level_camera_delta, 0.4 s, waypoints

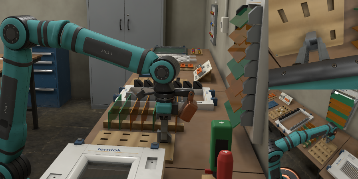R 98 442 1061, 0 100 0, 15 0 99, 21. Base. Camera 483, 0 26 97, 100 1 0

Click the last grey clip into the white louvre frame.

R505426511500500500479 B500500500
